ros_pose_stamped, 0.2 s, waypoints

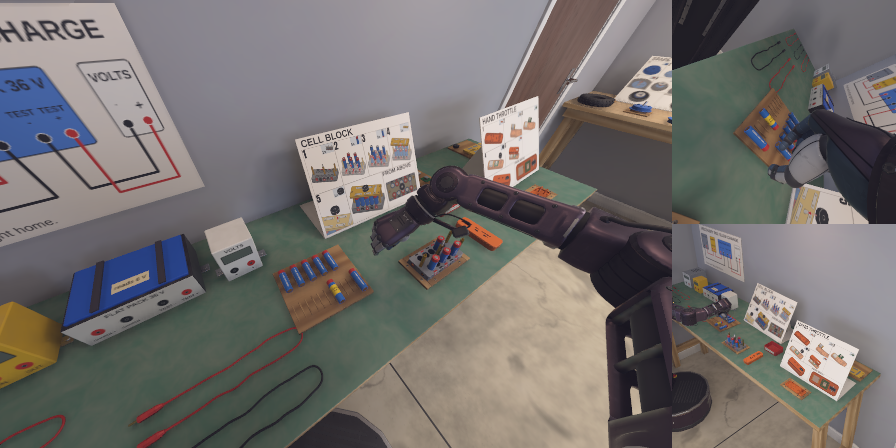R 484 -40 113, 21 17 -96, -60 80 1, 13, tips 12 22 104, 13 57 105, 5 37 62, -9 34 55, -18 33 49. Base. Camera 132 11 527, 70 12 -70, 17 -99 0
pose: {position: {x: 0.4839, y: -0.0397, z: 0.1126}, orientation: {x: -0.312, y: 0.940, z: 0.049, w: 0.130}}
gripper: {position: 0.0125}
thumb: {thumb_x: 0.0123, thumb_y: 0.0218, thumb_z: 0.1041}
index: {index_x: 0.0128, index_y: 0.0571, index_z: 0.1054}
middle: {middle_x: 0.0054, middle_y: 0.0367, middle_z: 0.0616}
ring: {ring_x: -0.0087, ring_y: 0.0345, ring_z: 0.0546}
little: {little_x: -0.0180, little_y: 0.0334, little_z: 0.0491}
base: {forward: 0.0000, left: 0.0000, turn_left: 0.000}

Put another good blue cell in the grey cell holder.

pose: {position: {x: 0.4724, y: 0.0117, z: 0.0998}, orientation: {x: -0.335, y: 0.939, z: 0.029, w: 0.077}}
gripper: {position: 0.0127}
thumb: {thumb_x: 0.0124, thumb_y: 0.0216, thumb_z: 0.1041}
index: {index_x: 0.0127, index_y: 0.0566, index_z: 0.1053}
middle: {middle_x: 0.0054, middle_y: 0.0366, middle_z: 0.0626}
ring: {ring_x: -0.0087, ring_y: 0.0337, ring_z: 0.0551}
little: {little_x: -0.0176, little_y: 0.0334, little_z: 0.0493}
base: {forward: 0.0001, left: 0.0001, turn_left: 0.000}
